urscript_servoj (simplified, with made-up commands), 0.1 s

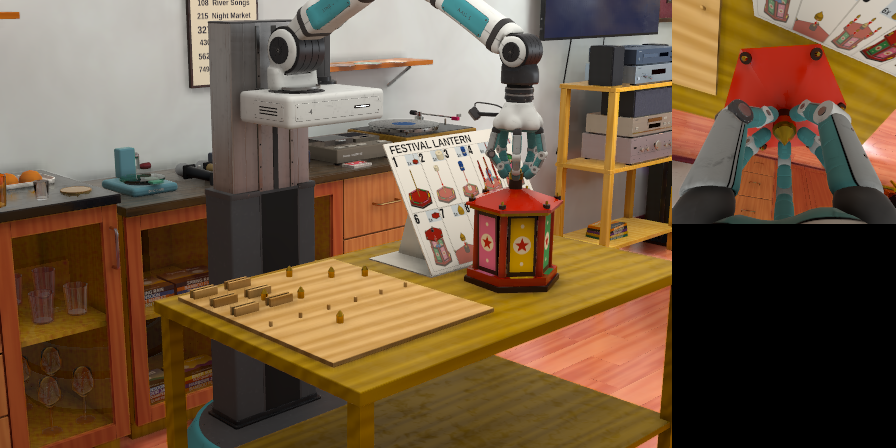R joints -5 51 70 0 59 -50, 726 56 241, 0 0 -100, 57 82 0, 35, tips 0 -25 147, 24 -8 147, 15 21 147, -15 21 147, -24 -8 146. Torso joints 826. Base. Camera 1928 -1527 605, -73 65 -24, 67 75 0
servoj([-0.0819, 0.8851, 1.2198, -0.0001, 1.0345, -0.8771])
rq_move(199)
set_thumb([0.000, -0.025, 0.147])
set_index([0.024, -0.008, 0.147])
set_middle([0.015, 0.021, 0.147])
set_ring([-0.015, 0.021, 0.147])
set_little([-0.024, -0.008, 0.146])
set_torso([0.826])
set_base([0.000, 0.000, 0.0000])

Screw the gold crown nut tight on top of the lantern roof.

servoj([-0.0827, 0.8842, 1.2246, -0.0005, 1.0304, -0.8730])
rq_move(205)
set_thumb([0.000, -0.022, 0.147])
set_index([0.021, -0.007, 0.147])
set_middle([0.013, 0.018, 0.147])
set_ring([-0.014, 0.018, 0.147])
set_little([-0.022, -0.007, 0.146])
set_base([0.000, 0.000, 0.0002])
